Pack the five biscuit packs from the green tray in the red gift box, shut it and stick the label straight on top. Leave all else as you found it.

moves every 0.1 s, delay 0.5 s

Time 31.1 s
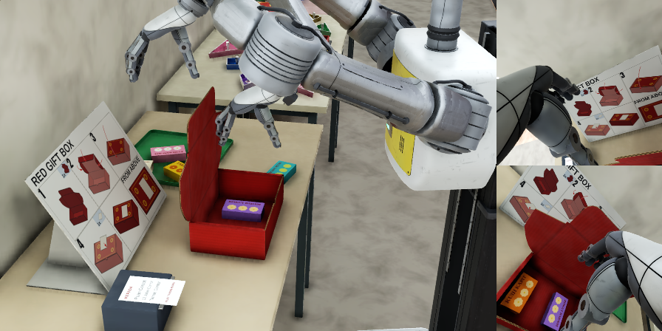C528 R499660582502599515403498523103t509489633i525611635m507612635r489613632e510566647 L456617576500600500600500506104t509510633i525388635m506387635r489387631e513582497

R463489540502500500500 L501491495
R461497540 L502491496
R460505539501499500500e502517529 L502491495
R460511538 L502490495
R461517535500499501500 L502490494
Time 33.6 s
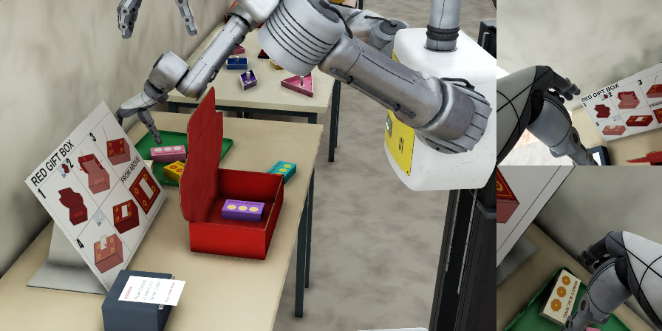C528 R421700662502600503400502508103t509490633i525611635m507612635r489613632e514612704 L457590563500600500600500506104t509510633i525388635m506387635r489387631e521572492

hold
R501501498
L502501498
R501500498
L502501498
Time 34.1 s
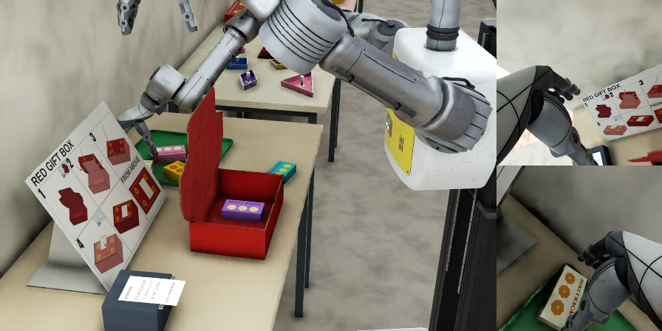C528 R418707664501600500400501505103t509490633i525611635m507612635r489613632e513618704 L457589562500600500600500506104t509510633i525388635m506387635r489387631e521571492

hold
hold
R501509498500500501500
R502518498
R502521499500500501500
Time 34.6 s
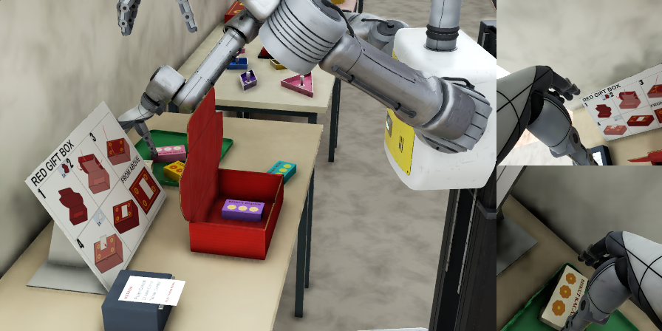C528 R418708664501600500400501505103t509490633i525611635m507612635r489613632e513618704 L457589562500600500600500506104t509510633i525388635m506387635r489387631e521571492

R502518499t501504501i500501500m500499500r500498500
R502513499t501508501i500497500m500495500r500495500
R501507499
R501505499t500501500i500495500m500495500r500496500
R501504499t500501500i500500501m499500500r500495500
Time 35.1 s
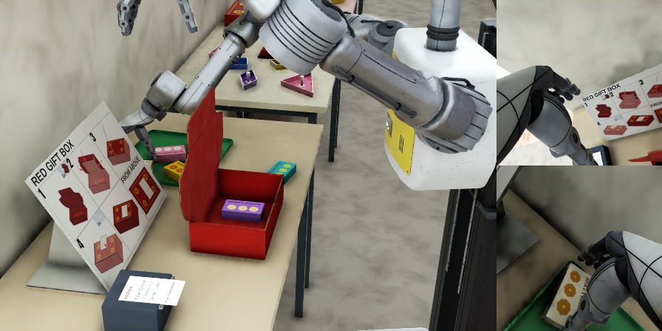C528 R418712664500600500400500505103t509490633i525611635m507612635r489613632e512621704 L457589562500600500600500506104t509510633i525388635m506387635r489387631e521572492

Rt500507501i500498501m500499500r500495500
Rt501513502i500494501m500498500r500499500
Rt501517502i500491501m500496500r500499500
Rt501517502r500499500
R502500500t500516502i499493501m500498500r500498500
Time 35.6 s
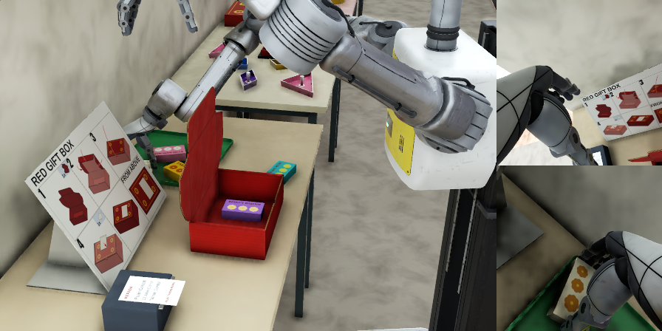C528 R418717663500600500400500505098t509493633i525608635m507608635r489608631e512626703 L457589562500600500600500506104t509510633i525388635m506387635r489387631e521571492

R503490500t500515502r500498500
R504477499500501499500t500515502i499494501r500498500e500479499
R508464498500502498500t500515502r500498500e502469500
R513457496500503496500t500515502e504463500
R519452495499505494500t500515502r500498501
R522450492499505493500t500515502
